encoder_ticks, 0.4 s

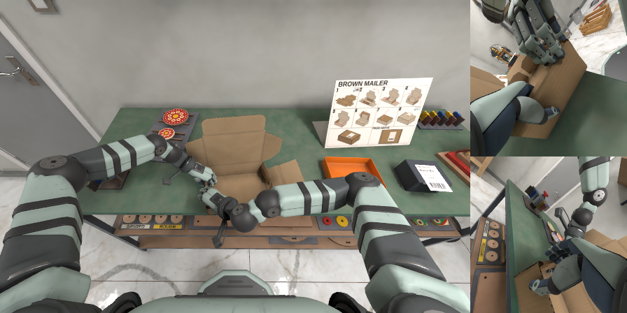R joints 69 23 80 123 22 58 -83, 381 90 876, 22 21 -95, 66 69 30, 53, tips 12 6 104, 17 72 105, 3 72 105, -10 73 102. L joints 85 36 71 80 41 -33 -137, 481 113 827, -3 -7 -100, 16 98 -7, 3, tips 15 -35 104, 16 -52 105, 3 -50 102, -10 -47 100. Torso joints 745. Base. Head 0 52. Camera 130 1 1471, 61 0 -79, 0 -100 0
2835,2315,2963,3449,2297,2711,1099,53,12,6,104,17,72,105,3,72,105,-10,73,102,3018,2458,2851,2961,2516,1676,493,3,15,-35,104,16,-52,105,3,-50,102,-10,-47,100,745,0,0,2048,2049,2641

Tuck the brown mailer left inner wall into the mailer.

2828,2314,2951,3428,2281,2692,1088,53,13,6,104,17,72,105,3,71,105,-12,73,104,3004,2448,2842,2940,2503,1672,485,0,13,-45,100,17,-44,103,4,-49,102,-10,-48,101,745,0,0,2048,2049,2639
